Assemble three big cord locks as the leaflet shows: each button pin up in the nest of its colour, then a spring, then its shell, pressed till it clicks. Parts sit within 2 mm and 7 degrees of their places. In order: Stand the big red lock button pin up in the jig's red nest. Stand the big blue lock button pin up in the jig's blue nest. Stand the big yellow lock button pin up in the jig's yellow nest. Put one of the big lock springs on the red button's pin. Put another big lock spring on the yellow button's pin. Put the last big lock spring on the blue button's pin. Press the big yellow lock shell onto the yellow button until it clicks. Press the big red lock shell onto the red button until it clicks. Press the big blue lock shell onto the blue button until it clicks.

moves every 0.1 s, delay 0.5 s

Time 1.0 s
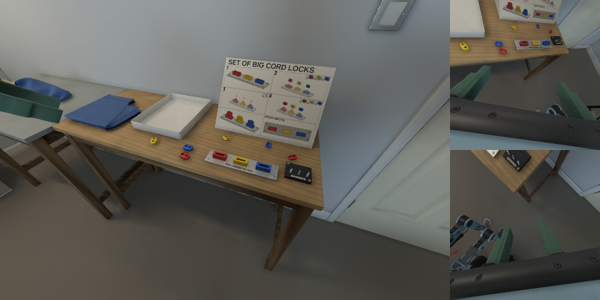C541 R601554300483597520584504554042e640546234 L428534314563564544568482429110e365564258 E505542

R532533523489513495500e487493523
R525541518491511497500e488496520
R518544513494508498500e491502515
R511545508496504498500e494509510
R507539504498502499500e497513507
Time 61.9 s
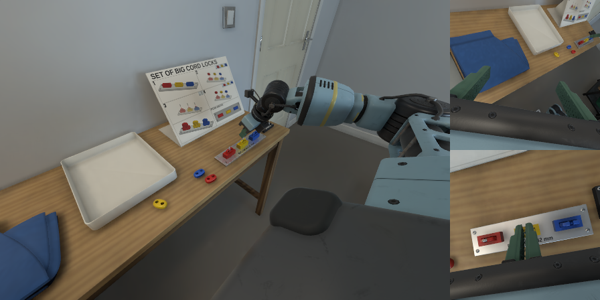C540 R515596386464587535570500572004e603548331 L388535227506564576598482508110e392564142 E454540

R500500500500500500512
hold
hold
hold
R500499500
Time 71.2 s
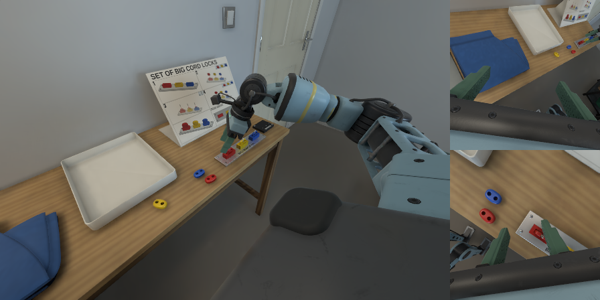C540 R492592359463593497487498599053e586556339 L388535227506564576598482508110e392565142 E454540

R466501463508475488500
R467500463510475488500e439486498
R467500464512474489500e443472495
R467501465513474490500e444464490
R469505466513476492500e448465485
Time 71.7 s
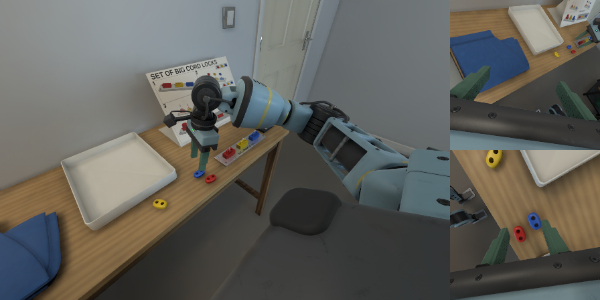C540 R473592338486599491441498580053e556559345 L388535227506564576598482508110e392564142 E454540

R472510470512479493500e454477482
R479512477508483496500e465492484
R486513484505489498500
R492509492502494500500
R497504497
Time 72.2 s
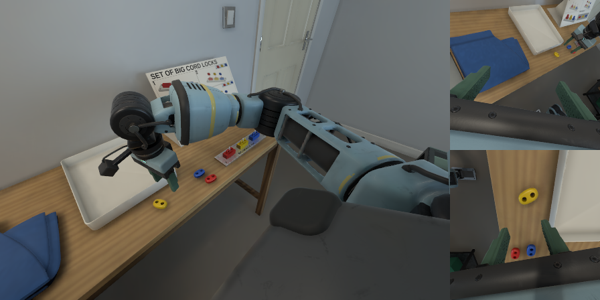C540 R455593318506599513410500543053e524545340 L388535227506564576598482508110e392564142 E454540

hold
hold
R500501500
R501503499
R502504498
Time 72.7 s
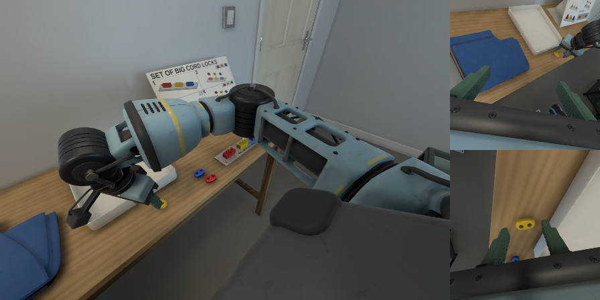C540 R448598310507597523403500525053e513543335 L388535227506564576598482508110e392564142 E454540

R502505498
R501505498500501500500
R501505499
R501506499
R501505501
R501504503
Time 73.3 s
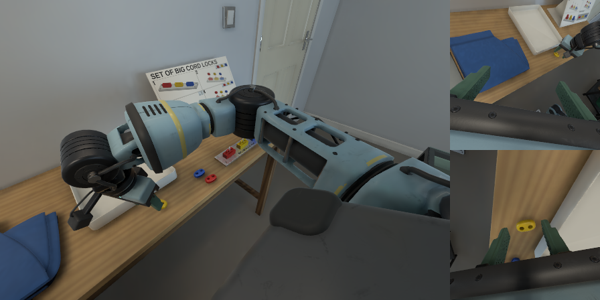C540 R449599310506597523403500525053e513544335 L388535227506564576598482508110e392564142 E454540

R502504504
R502505504
R501504504
R501504504
R501504503
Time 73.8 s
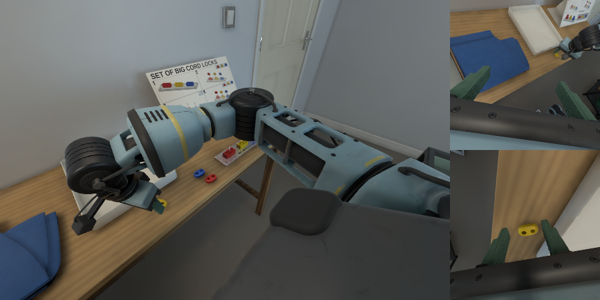C540 R449602309506597523404500526053e513546335 L388535227506564576598482508110e392564142 E454540

R501504503
R501504504
R501504504
R501504504
R501504504
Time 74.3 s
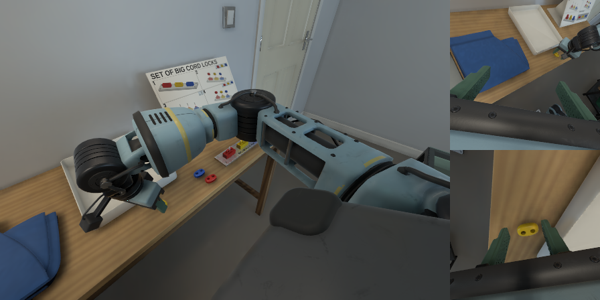C540 R450604312506597523404500526053e515547336 L388535227506564576598482508110e392564142 E454540

R501505504
R501505503
R501504503
R501504504
R501504504
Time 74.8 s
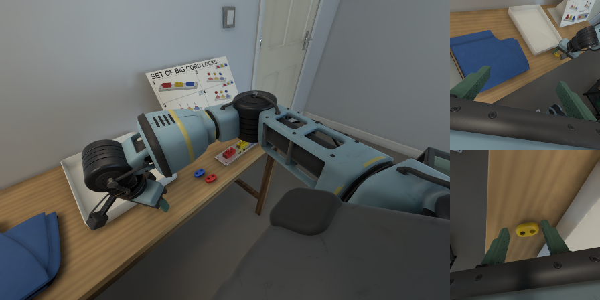C540 R451606314506597523404500526053e516548337 L388535227506564576598482508110e392564142 E454540

R501504504
R501504503
R501503503
R501503503
R500500499
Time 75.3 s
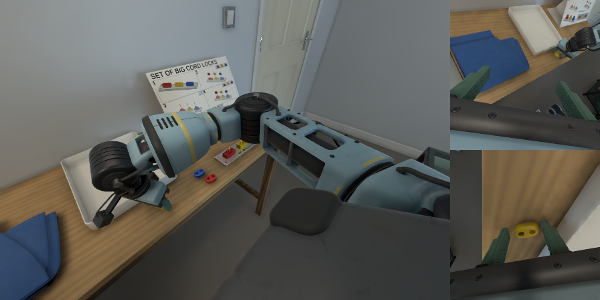C540 R451609316506597523404500526053e517549337 L388535227506564576598482508110e392564142 E454540

R500500499
hold
hold
hold
hold
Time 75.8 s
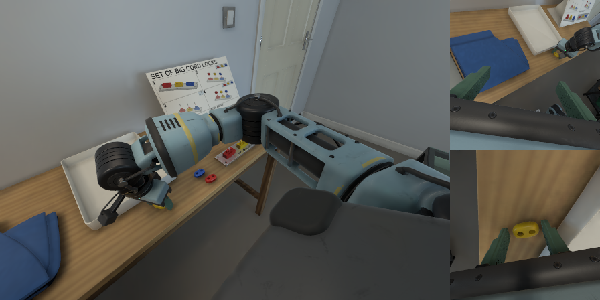C540 R452610317506597523403500526053e518550338 L388535227506564576598482508110e392564142 E454540

R500500500500500500460
R500500500500500500460
R500500500500500500460
R500500500500500500490
R500500500500500500490
R500500500500500500490
hold
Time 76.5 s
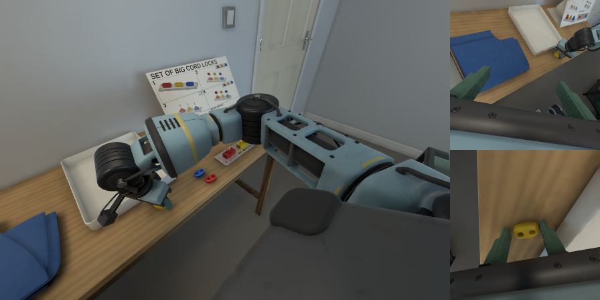C540 R452610317506597523404500526041e518550337 L388535227506564576598482508110e392564142 E454540

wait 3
R499495498
R498488494
R496473484
R494461478
R499464488498502501500
R506474503495504501500
R515476516490506503500
R521474522486508505500
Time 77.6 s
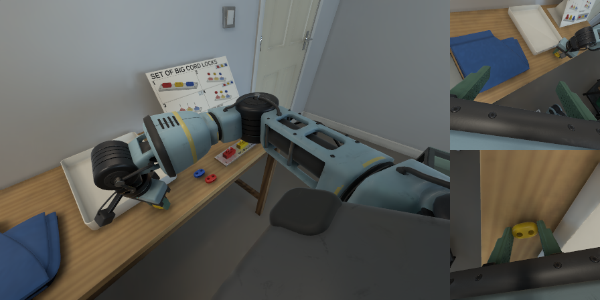C540 R451606315506597523404500526040e516547336 L388535227506564576598482508110e392564142 E454540

R528480528483510506500
R532488531482511507500
R535495533481511508500
R535498533481511509500
R535499534482512510500e561510501
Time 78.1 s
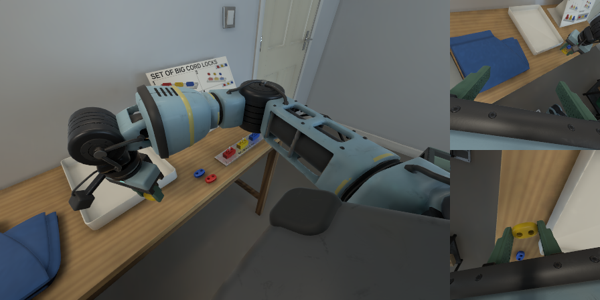C540 R454589314504599512406500533040e525541341 L388535227506564576598482508110e392564142 E454540

R535500534483513511500e557506497
R534500534483515512500
R534501534483518513500
R533500534485521515500
R531500533487523516500
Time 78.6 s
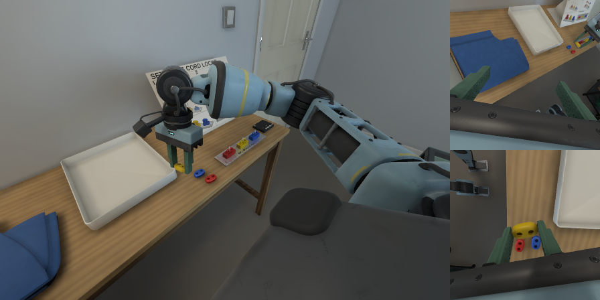C540 R472584332488597478414501552040e558547346 L388535227506564576598482508110e392564142 E454540

R529500532489525516500
R526500530491526516500
R523500528494527515500
R521500526496528514500
R519500524498528514500
